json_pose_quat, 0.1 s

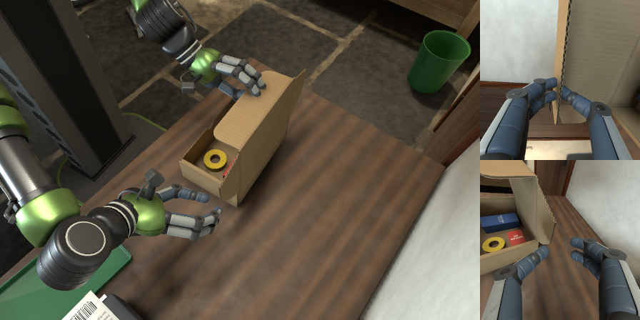R 620 -195 168, 57 68 -47, 82 -46 33, 32, tips 0 -25 146, 12 24 146, -12 24 146. L 572 51 215, 100 2 -6, -6 0 -100, 0, tips 0 4 143, 12 -11 147, -12 -11 146. Base. Camera 799 -375 745, -27 44 -86, 85 53 1
{"right": {"position": [0.620, -0.195, 0.168], "rotation": [0.125, -0.694, -0.504, -0.499], "gripper": 0.032, "thumb": [0.000, -0.025, 0.146], "index": [0.012, 0.024, 0.146], "middle": [-0.012, 0.024, 0.146]}, "left": {"position": [0.572, 0.051, 0.215], "rotation": [0.491, -0.518, 0.510, -0.480], "gripper": 0.000, "thumb": [0.000, 0.004, 0.143], "index": [0.012, -0.011, 0.147], "middle": [-0.012, -0.011, 0.146]}, "base": [0.000, 0.000, 0.000]}

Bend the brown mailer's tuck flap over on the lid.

{"right": {"thumb": [0.000, -0.026, 0.146]}, "left": {"position": [0.580, 0.052, 0.190], "rotation": [0.539, -0.464, 0.462, -0.531], "thumb": [0.000, -0.010, 0.135], "index": [0.012, 0.007, 0.139], "middle": [-0.012, 0.003, 0.140]}}
